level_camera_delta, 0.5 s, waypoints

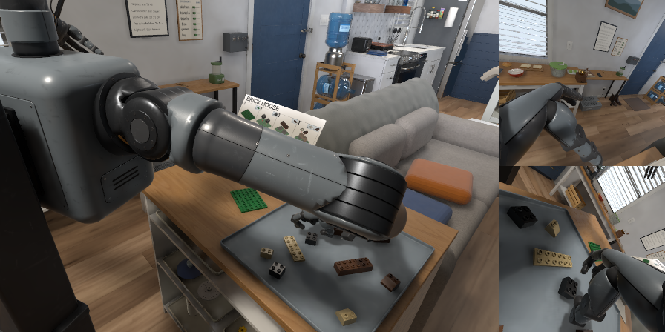R 206 573 664, 11 95 30, -87 -6 50, 27, tips 17 17 108, 27 76 109, 6 44 75, -13 40 67. L -488 150 989, 58 67 47, 66 -5 -75, 96, tips 17 13 122, 29 -106 123, 6 -107 125, -18 -107 121. Base. Camera 617, 2 48 88, 100 -4 0

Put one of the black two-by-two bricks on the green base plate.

R499515500500501500499t499500500i500500500m500501499r500500500 L500500500 B500500500
